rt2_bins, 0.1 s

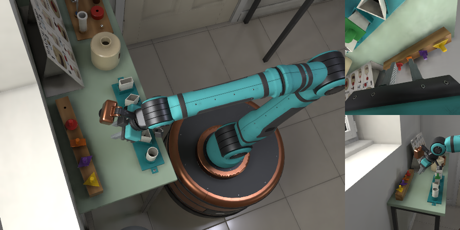R 500 -288 150, 35 -39 -85, 73 69 -1, 33. Camera 823 25 1401, -37 -17 -91, -70 69 16

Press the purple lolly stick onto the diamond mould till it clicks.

0 145 129 128 129 130 134 179
